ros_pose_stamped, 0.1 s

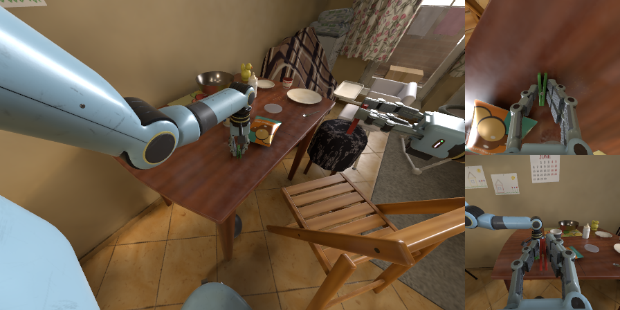R 551 45 282, 0 100 1, 100 0 -1, 14. L 513 341 12, 0 0 -100, -64 77 0, 19. Camera 134 53 464, 54 46 -71, 65 -76 0
right_pose: {position: {x: 0.5509, y: 0.0448, z: 0.2821}, orientation: {x: -0.501, y: -0.495, z: -0.501, w: 0.504}}
right_gripper: {position: 0.0139}
left_pose: {position: {x: 0.5129, y: 0.3407, z: 0.0118}, orientation: {x: 0.339, y: -0.941, z: 0.001, w: 0.001}}
left_gripper: {position: 0.0185}

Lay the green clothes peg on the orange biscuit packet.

right_pose: {position: {x: 0.5509, y: 0.0449, z: 0.2821}, orientation: {x: -0.501, y: -0.495, z: -0.501, w: 0.504}}
right_gripper: {position: 0.0002}
left_pose: {position: {x: 0.5130, y: 0.3407, z: 0.0118}, orientation: {x: 0.339, y: -0.941, z: 0.001, w: 0.001}}
left_gripper: {position: 0.0000}
